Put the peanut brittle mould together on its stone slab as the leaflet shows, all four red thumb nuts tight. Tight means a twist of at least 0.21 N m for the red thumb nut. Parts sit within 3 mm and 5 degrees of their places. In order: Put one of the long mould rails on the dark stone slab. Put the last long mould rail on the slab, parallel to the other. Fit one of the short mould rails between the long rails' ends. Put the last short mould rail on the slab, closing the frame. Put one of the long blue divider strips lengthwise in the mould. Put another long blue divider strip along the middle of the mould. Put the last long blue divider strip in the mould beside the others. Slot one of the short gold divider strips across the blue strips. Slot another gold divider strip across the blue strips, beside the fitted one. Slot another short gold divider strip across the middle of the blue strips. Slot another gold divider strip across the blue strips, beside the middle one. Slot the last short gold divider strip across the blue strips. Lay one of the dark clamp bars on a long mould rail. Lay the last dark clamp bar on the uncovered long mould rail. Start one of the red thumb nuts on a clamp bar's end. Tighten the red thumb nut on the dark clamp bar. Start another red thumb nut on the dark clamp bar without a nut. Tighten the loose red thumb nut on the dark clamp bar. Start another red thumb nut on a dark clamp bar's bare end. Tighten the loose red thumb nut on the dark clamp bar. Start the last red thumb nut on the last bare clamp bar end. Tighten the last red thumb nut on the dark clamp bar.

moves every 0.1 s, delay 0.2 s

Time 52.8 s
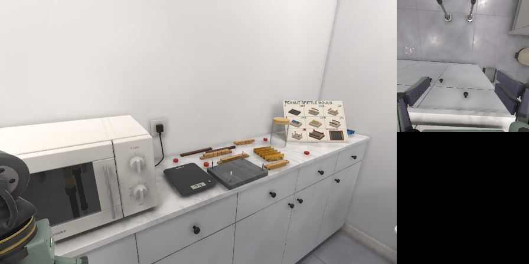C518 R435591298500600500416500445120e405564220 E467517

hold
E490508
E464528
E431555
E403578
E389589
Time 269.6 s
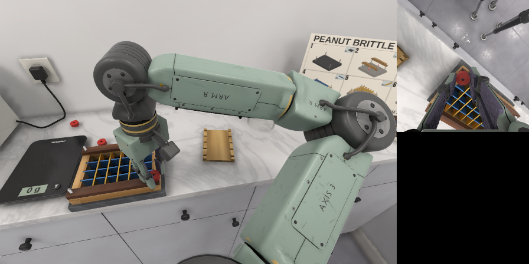C543 R473591312500600499437499422026e561552308 E509543

R500500500500509500500
R500500500500524500500
R500500500500539500500
R500500500500550500500
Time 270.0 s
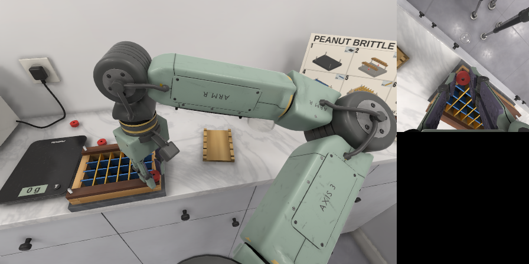C543 R473591312500600500430499429026e562549306 E509543

R500500500500556500500e502482487
R500500500500557499500e500494497
R500500500500557500500e499502502
R500500500500557500500e500501501
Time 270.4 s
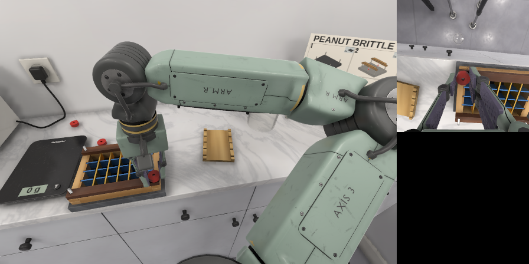C543 R473591313499600500400499495026e562542301 E509543

R500500500500558500500e500500500
R500500500500558500500e500500500
R500500500500558500500e499501501
R500500500500557500500e499500501
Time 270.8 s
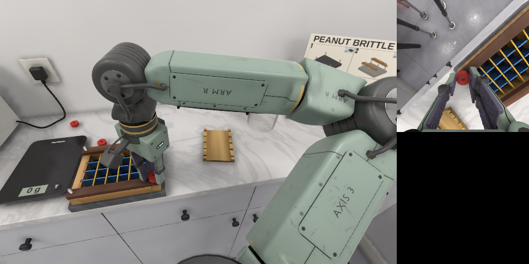C543 R473591312500600500430500571026e562542302 E509543

R500500500500557500500e499499500
R500500500500557500500e499500501
R500500500500557500500e499502502
R499500500500558500500e499502502
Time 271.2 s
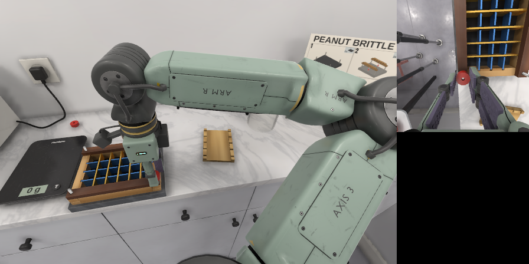C543 R473591312500600501506499600026e562542302 E509543

R500500500500557500500e499498499
R500500500500557500500e500498499
R500500500500558500500e500501501
R500500500500557500500e499504503
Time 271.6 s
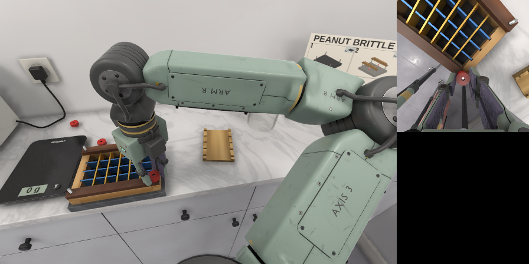C543 R473591312500600500579499562026e562542302 E509543

R500500500500558500500e500498499
R500500501500558500500e500497498
R500500501500557500500e501500500
R500500501500557500500e500504503
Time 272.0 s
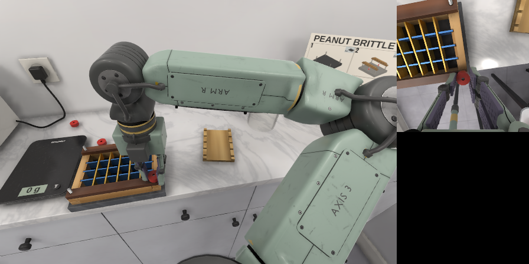C543 R473591312501600500598499482026e562542302 E509543

R500500500500554500500e501493495
R500500500500548500500e501484488
R500500500500534500500e502489491
R500500500500515500500
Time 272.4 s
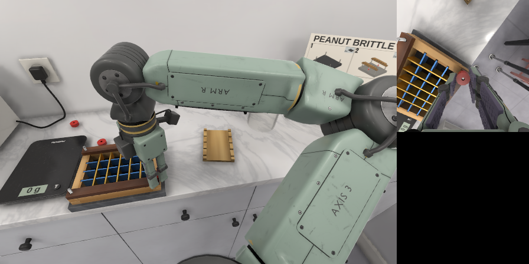C543 R473592312500600500555500416026e562539300 E509543

hold
hold
R500500500500500500514
R500500500500500500509
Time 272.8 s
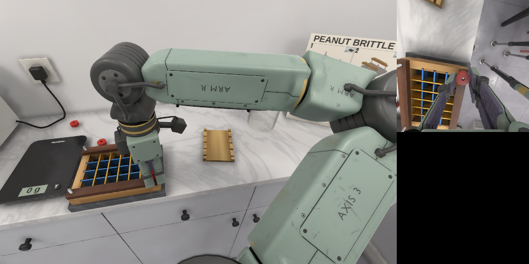C543 R473592313500600500536500407026e562538299 E509543

hold
hold
R500500501500497500500
R500500500500483500500
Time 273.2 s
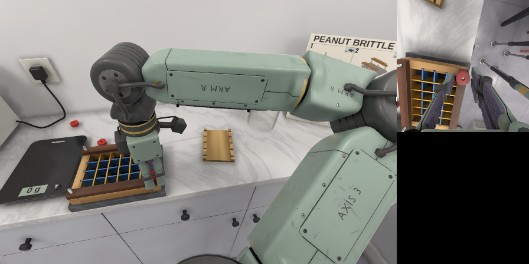C543 R473592313500600500536500407035e562538299 E509543

R500500500500468500500e499522516
R500500500500455500500
R500500500500447500500
R500500500500443500500e496520514
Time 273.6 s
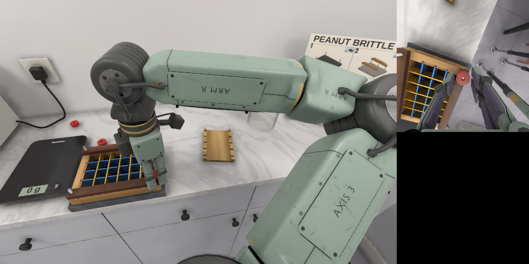C543 R473591313500600500563500423035e562546305 E509543

R500501500500443500500e499506504
R500500499500444500500e499499500
R500500499500442500500e500500500
R500500500500443500500e499501501
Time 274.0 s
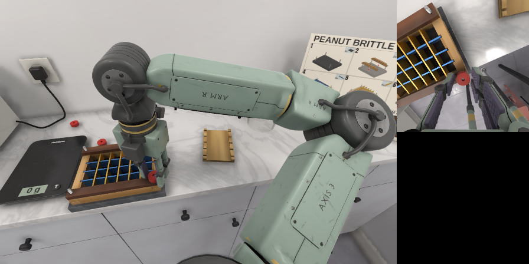C543 R473592313500600500600500495035e561551308 E509543

R500500500500443500500e500500500
R500500499500443500500e501497498
R500500499500444500500e501500500
R500500500500444500500e501502501
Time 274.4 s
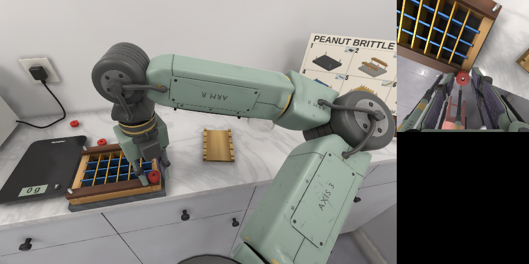C543 R473591312500600500569500572035e561551308 E509543

R500500500500442500500e501501500
R501500500500442500500e501500499
R501500500500443500500e502499498
R500500501500442500500e502496497
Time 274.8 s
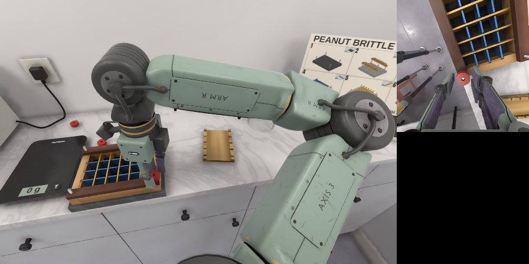C543 R473592312500600500494500600035e561552308 E509543

R500500500500443500500e500501500
R500500500500443500500e500502501
R500500500500442500500e501499499
R500500501500443500500e501499499
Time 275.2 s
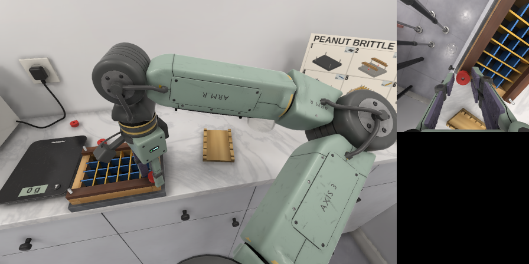C543 R473591312500600500421500561035e561552308 E509543

R500500500500442500500e501501500
R500500500500443500500e500503502
R500500500500445500500e500500500
R500500501500450500500e501499499
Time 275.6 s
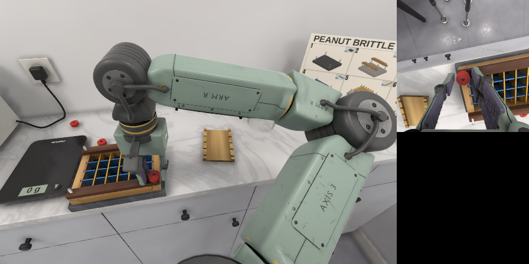C543 R473591312500600500402500481035e561552308 E509543

R500500501500459500465e501497498
R500500500500476500500
hold
R500500500500499500500
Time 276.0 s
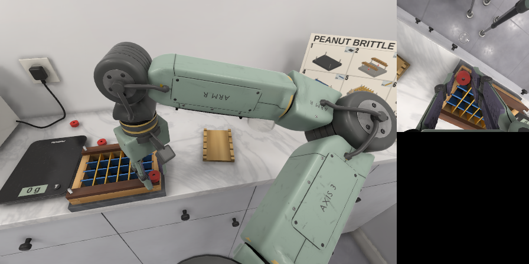C543 R473592313500600500435500424035e561552308 E509543

hold
hold
hold
hold
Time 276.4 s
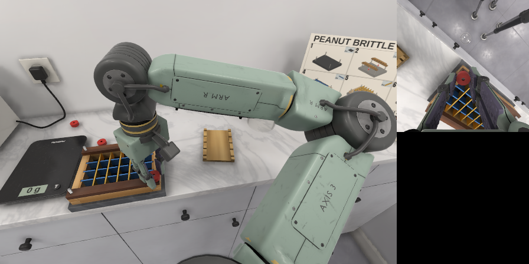C543 R473592313500600500437500422026e561552308 E509543

R500500500500503500500
R500500500500516500500
R500500500500532500500e504478485
R500500500500546500500
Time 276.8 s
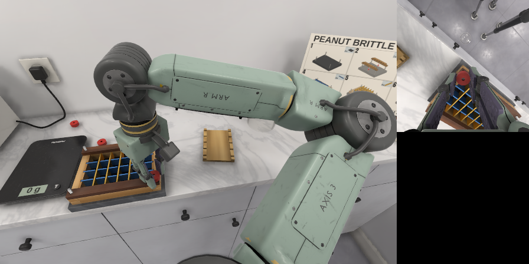C543 R473592313500600500434500425026e561550307 E509543

R500500500500554500500e502481487
R500500500500557500500e500496497
R500500500500557500500e500500500
R500500500500558500500e499500500
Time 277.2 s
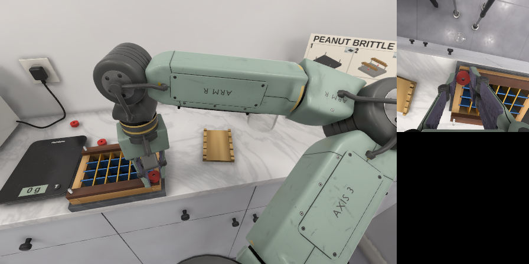C543 R473592313500600500401500484026e563543302 E509543

R500500500500557500500e499501501
R500500500500557500500e499501501
R500500500500557500500e499500501
R500500500500558500500e499499500
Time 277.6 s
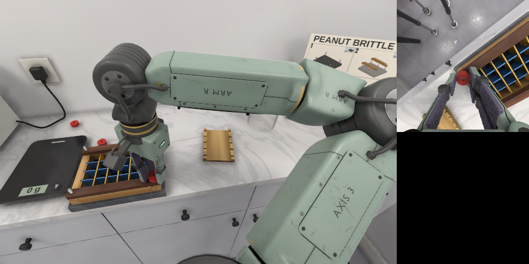C543 R473592312500600500422500563026e562543302 E509543

R500500500500558500500e499500501
R500500500500557500500e499502502
R500500500500558500500e499498499
R500500500500558500500e499497499
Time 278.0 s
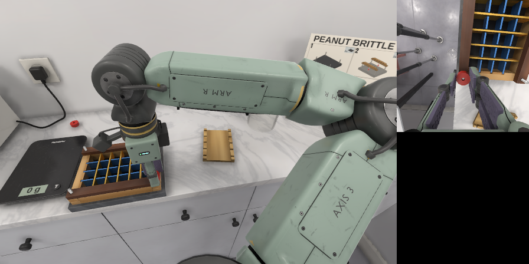C543 R473592312500600501495499600026e562543302 E509543

R500500501500558500500e499500501
R500500501500557500500e499503503
R500500501500557500500e500499499
R500500501500557500500e500497498
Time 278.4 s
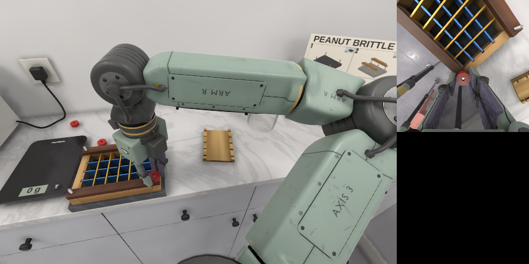C543 R473592312500600500572499569026e562543302 E509543

R500500500500557500500e500500500
R500500500500557500500e500502502
R500500500500557500500e501500500
R500500500500557500500e501501500
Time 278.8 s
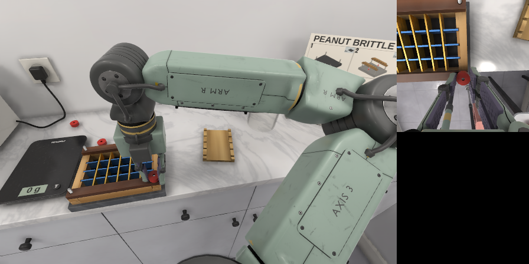C543 R473592312501600500600499492026e562542302 E509543

R500500500500557500500e501497497
R500500500500550500500e502489491
R500500500500542500500e502494495
R500500500500524500500e501503502
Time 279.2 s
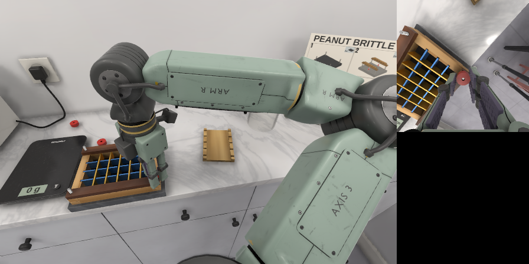C543 R473592312501600500562500422026e562540300 E509543

R500500500500509500500
hold
hold
R500500500500500500515
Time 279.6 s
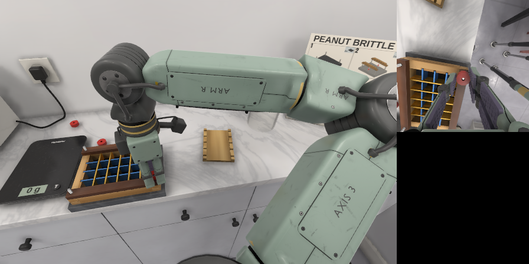C543 R473592313500600500536500407026e562541301 E509543

R500500500500500500509
hold
hold
R500500500500491500500
